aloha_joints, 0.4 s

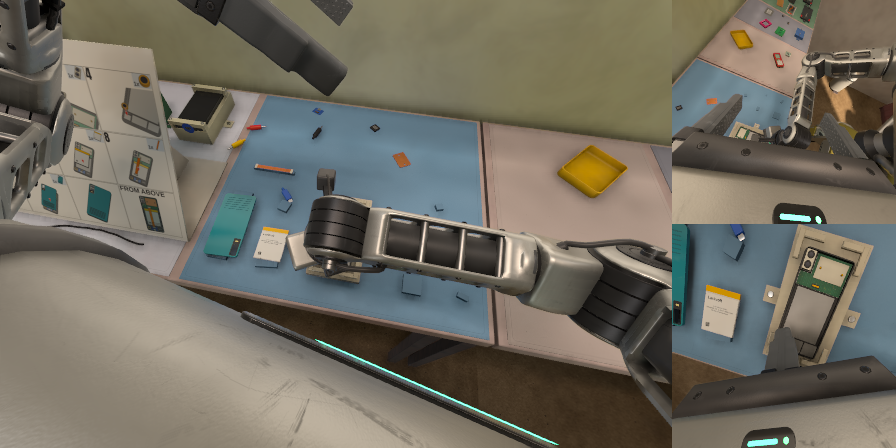R joints 53 0 -94 102 -144 85 62, 295 126 31, 25 22 -94, 65 -76 0, 0. L joints 48 48 -9 135 -73 88 6, 319 117 380, 18 -78 -60, -94 -31 13, 110. Torso joints 455. Base. Head 22 60. Camera 102 25 501, 46 19 -87, 38 -93 0
[0.831, 0.846, -0.154, 2.353, -1.278, 1.537, 0.109, 1.00, 0.919, 0.006, -1.634, 1.788, -2.520, 1.483, 1.077, 0.00, 0.455, 0.000, 0.000, 0.000, 0.384, 1.047]

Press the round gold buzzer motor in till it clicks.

[0.831, 0.846, -0.154, 2.352, -1.278, 1.538, 0.108, 1.00, 0.916, 0.006, -1.638, 1.779, -2.524, 1.476, 1.075, 0.00, 0.455, 0.000, 0.000, 0.000, 0.382, 1.046]
